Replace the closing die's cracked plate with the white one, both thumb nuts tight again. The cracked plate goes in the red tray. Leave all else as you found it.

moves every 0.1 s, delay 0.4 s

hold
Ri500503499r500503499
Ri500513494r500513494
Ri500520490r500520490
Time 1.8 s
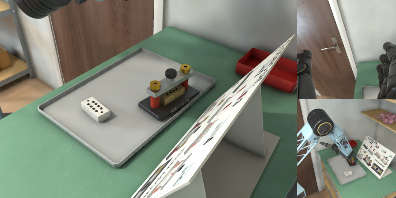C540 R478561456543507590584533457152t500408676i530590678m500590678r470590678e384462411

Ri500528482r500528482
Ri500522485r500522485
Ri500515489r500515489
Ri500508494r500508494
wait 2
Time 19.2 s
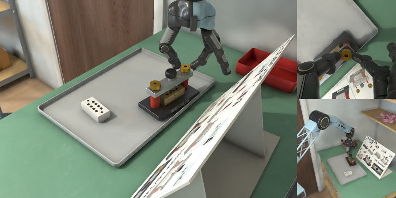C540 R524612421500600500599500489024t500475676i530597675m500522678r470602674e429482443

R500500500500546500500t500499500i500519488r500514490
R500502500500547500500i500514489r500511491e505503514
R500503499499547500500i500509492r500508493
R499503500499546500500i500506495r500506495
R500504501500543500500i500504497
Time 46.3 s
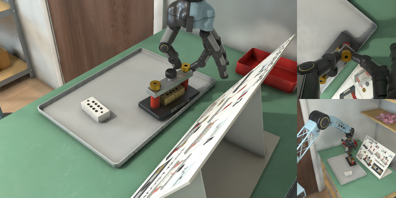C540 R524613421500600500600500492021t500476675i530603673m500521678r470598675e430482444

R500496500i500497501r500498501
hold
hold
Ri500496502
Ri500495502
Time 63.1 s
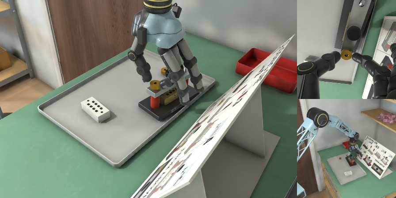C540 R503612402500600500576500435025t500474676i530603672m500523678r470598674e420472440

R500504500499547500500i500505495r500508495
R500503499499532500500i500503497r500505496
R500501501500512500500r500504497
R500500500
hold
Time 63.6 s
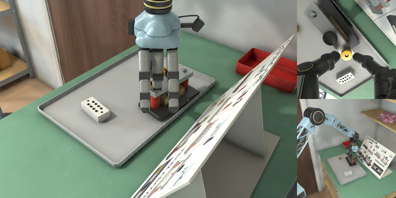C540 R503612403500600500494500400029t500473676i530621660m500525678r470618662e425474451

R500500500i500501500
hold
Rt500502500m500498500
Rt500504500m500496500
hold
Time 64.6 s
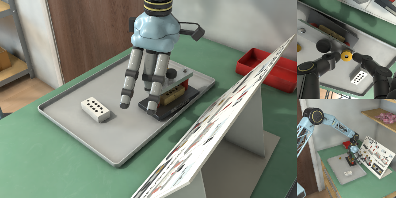C540 R503613402500600500466500406025t500475676i530625657m500523678r470625657e427475453

R500500500501452500500t500514495i500492507m500480492r500492507
R500500500501451500500i500491506r500492506
R499500500501452500500i500493505r500492505
R500500500500452500500r500492505
R500500500500451500500r500493504
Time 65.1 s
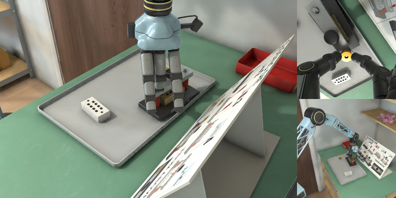C540 R504613402500600499523499403021t500477675i530617664m500521677r470617664e425474448

R500500500501451501500i500502499r500492504
R500500500501452501500
R500500500501453500500r500493504
R500500500500466500500r500493503
R500500500500486500500
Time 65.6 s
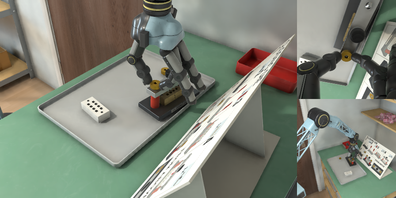C540 R503613403500600499592499460020t500477675i530606671m500521677r470606671e419473437

hold
hold
Rt500509497m500487495
R500499500500503500500t500502499m500497499
R500497500500517500500t500499500m500501500
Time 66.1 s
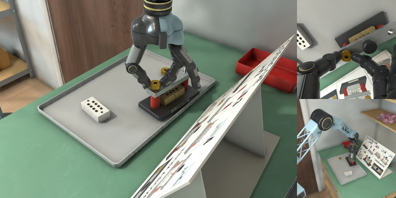C540 R503613403500600500599500517020t500477675i530608670m500521677r470595676e416474430

R500495500500533500500
R501495500500543499500t500499500
R500497500499548499500t500499500m500500499
R500499500499549500500t500498500i500503498m500501500r500506497
R500499501500549500500t500497500i500509494m500502500r500515492
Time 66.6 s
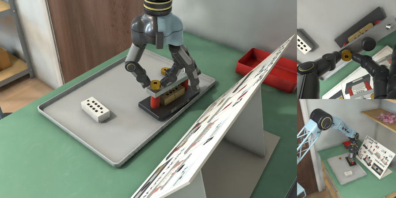C540 R503613402500600500600500499023t500476675i530608670m500523678r470595676e416474431

R500500500500548500500i500512491m500503501r500517491
R499500500500548500500i500510492r500520487
R500501500499549500500i500509492r500516489
R500503500499549500500t500499501i500505496r500512491
R500504500499548500500i500505496e509505516
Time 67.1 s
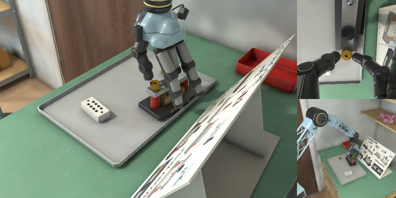C540 R503612402500600500561500421026t500474675i530613667m500523677r470603672e421472441

R500504500500539500500i500505496r500503497e506504512
R500502500500520500500i500503497
hold
hold
Ri500501499
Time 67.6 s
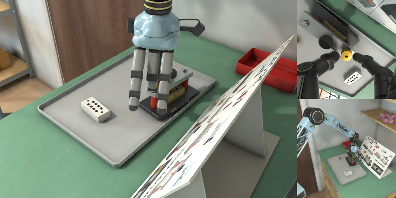C540 R503613402500600500475500403030t500472676i530622660m500525678r470623658e426474452

Rt500504499m500498500
R500500500500499500500t500506499m500496500
Rt500506500
R500500500500499499500t500505500m500496500
R500500500500491500500t500502499m500496499r500499501
R500500500500476500500t500507497i500495504m500488496r500495505
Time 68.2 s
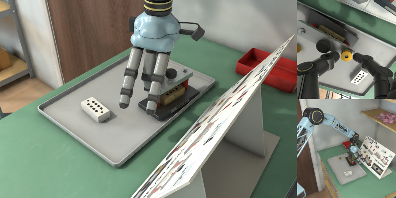C540 R503613402500600500465500406029t500472676i530624657m500525678r470625657e427475453

R500501500500463500500t500512495i500493506m500480492r500493506
R500500499500455500500t500513495i500493506m500478491r500493506
R500500500501452500500t500514495i500492506r500492506
R500500500501451500500i500492506r500492506
R500500500500451500500i500492506r500492506
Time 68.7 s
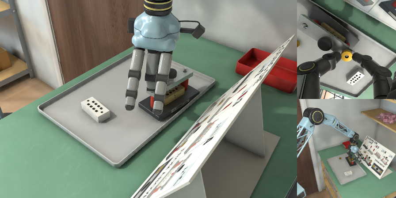C540 R504613403500600500482500402023t500476676i530624658m500523678r470624658e426474451

R500500500500452500500i500492505r500492505
R500500500501452501500i500492505r500492505
R500500500501451501500i500492505r500493504
R500500500500451500500i500492505r500492504
R500500500500453500500
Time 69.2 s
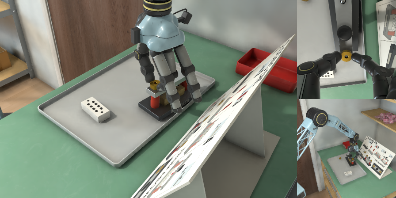C540 R503613402500600499566499425021t500477675i530612667m500521677r470612667e421473441

R500500500501468500500r500494503
Ri500499500r500494503
hold
hold
Rt500508497i500499500m500487496r500499500
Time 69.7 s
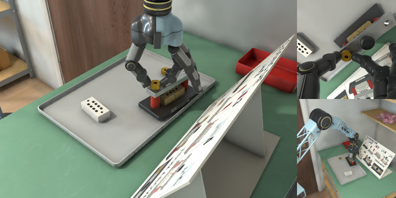C540 R503613402500600499600500506021t500477675i530600674m500521677r470601674e416474431

R500499500500503500500t500501500i500500501m500498500r500502499
R500497500500518500500t500499500m500501500
R500496500499534500500
R500496501499543500500t500499500i500499500
R500497501500547500500t500499500m500501500
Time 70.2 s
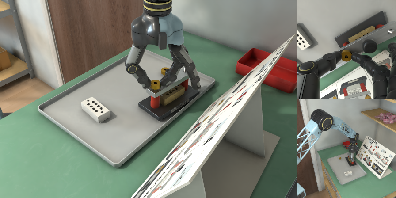C540 R503613402500600500599500517021t500477675i530599675m500521677r470595676e416474429

R500498499500548499500t500498500m500502500
R500499499499549499500
R500499501499549500500t500498500i500510494r500511494
R500500501500548500500i500516490m500501500r500517490
R500502500500548500500i500520487r500519488
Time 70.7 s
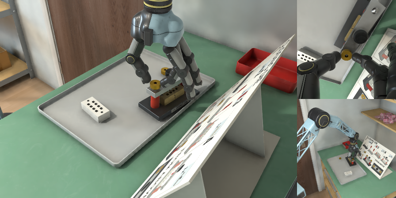C540 R503612403500600500590500457024t500475676i530598675m500523677r470597675e419473437

R500503500500549500500t500499500i500515489m500501500r500516489
R500504500499548500500i500511491r500512491
R500504500499539500500r500508494
R500502500500520500500r500504496
Rr500502498
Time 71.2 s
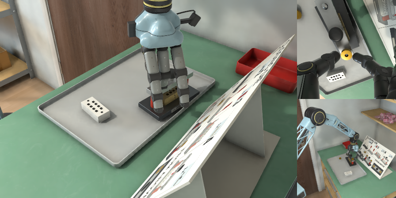C540 R503612402500600500520500402028t500473676i530613667m500524678r470611667e424473448

Rr500502498
Ri500505496r500503497
Rt500503500i500505495m500498500
Rt500505500m500496500r500503497
R500500500499499500500
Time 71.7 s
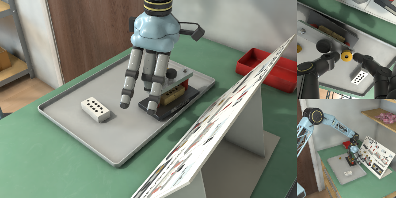C540 R503613402500600500465500406029t500473676i530619662m500525678r470621660e427475454

Rt500499500m500500501
R500500500500491500500t500504498i500499501m500494498r500503497
R500501500501476500500t500509496i500496504m500485494r500499500e494497485
R500501500501463500500t500514495i500493506m500478491r500495504
R500500500500455500500i500492506r500494505
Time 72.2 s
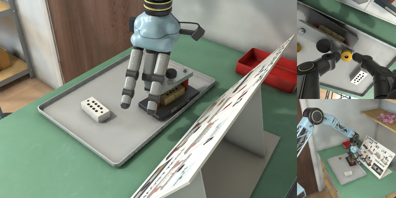C540 R504613402500600500466500406025t500475676i530624657m500523678r470621661e427475454

R500500500500452500500t500513496i500492506m500481493r500495504
R500500500501451500500i500492506r500496503
R500500500501451500500i500492505r500496502
R500500500500452500500i500492505r500497502
R500500500500452500500i500492505
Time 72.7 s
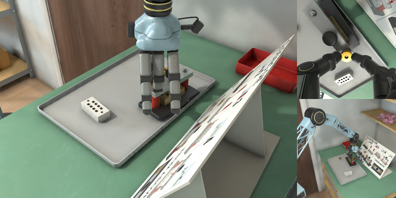C540 R504614402500600499516499401020t500477675i530618662m500521677r470613666e424474447

R500500500501451500500i500492505r500495503
R500500500501451501500i500492505r500496502
R500500500500453500500i500491504
R501500500500468500500i500493503r500497501
Ri500495502r500495502
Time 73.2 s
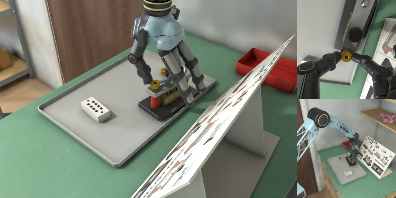C540 R503613402500600499588499453020t500477675i530607670m500521677r470609670e419473437

hold
Rr500494503
R500500500t500511496m500485495r500495502
Rt500505498m500494498r500499500
R500500500500502500500t500499500m500499500r500503499
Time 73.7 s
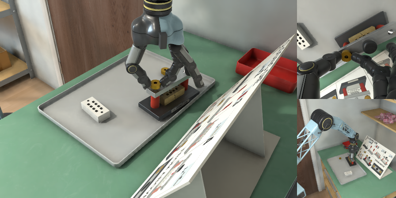C540 R503613402500600499598500518020t500477675i530596676m500520677r470602673e416474429

R500498500500514500500m500501500r500504498
R500496500500531500500t500499500
R500495500500542499500t500499500
R500496500499547499500m500500499
R500498500500548500500
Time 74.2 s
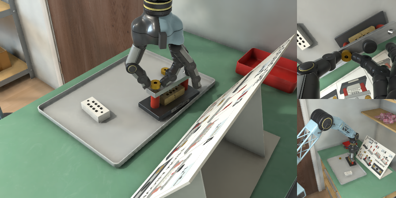C540 R503613402500600500599500516022t500476675i530595676m500521677r470598675e416474429

R500499501500548500500t500499500i500514493m500502500r500512493
R500500500500549500500t500498500i500517491m500502501r500518489
R500500500499549500500i500517490m500502501r500519487
R500501500499548500500i500516489m500502501r500513491
R500503500499548500500i500514490r500508493e508503517
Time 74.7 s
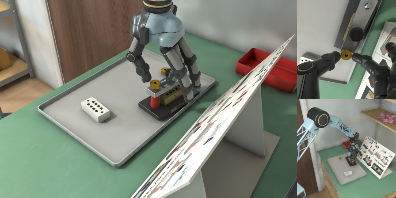C540 R504612402500600500583500444025t500474675i530595676m500522677r470600674e419472438

R500504500500549500500i500511492r500505496
R500504500500543500500
R500502500499524500500i500502498r500503497
Rr500504496
Ri500502498
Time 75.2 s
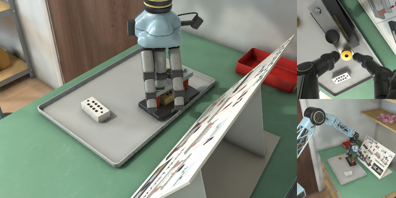C540 R504612402500600500505500400029t500473675i530619662m500525678r470623659e424473449

Ri500503497r500505496
R500500501
Ri500504496
R500500501r500501499
hold
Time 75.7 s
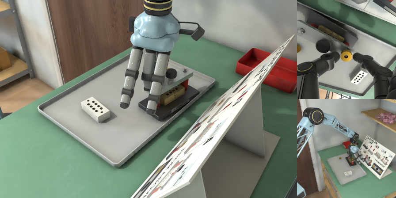C540 R503613402500600499465499406029t500473675i530622660m500525678r470621660e427474453

hold
hold
Rt500502500i500503497m500498500
R500500499501499500500t500504500m500495500
hold
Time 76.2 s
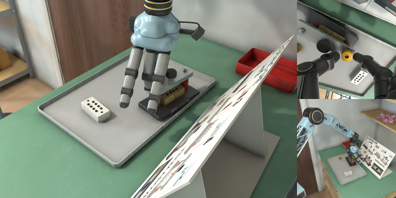C540 R503613403500600499466499406029t500473675i530622659m500525678r470625656e427474453

R500500500500496500500t500504500i500503497m500501500
R500500501500483500500t500501500m500497499r500499501
R500501500500467500500t500506498i500501499m500488496r500496504
R500501499500457500500t500511496i500497502m500478492r500493506
R500500500501453500500t500513495i500494505m500477491r500493506
R500500500501452500500t500514495i500493505r500492506
R500500500501452500500i500495504m500478492r500492506
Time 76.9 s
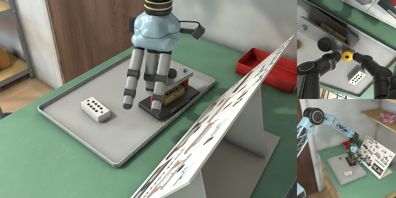C540 R504613403500600500477500403025t500476676i530621660m500525678r470625657e426474452

R500500500500451500500i500496503m500479492r500492506
R500500500500451500500i500494504r500492505
R500500500501452500500i500497502r500492505
R500500500501452500500r500492505
R500500500501451500500i500499501r500492505
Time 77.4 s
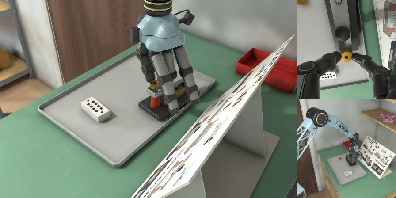C540 R503613402500600500560500420022t500476675i530612667m500522678r470615665e421473441

R500500500500461500500
R500500500500480500500
Ri500501500
hold
hold
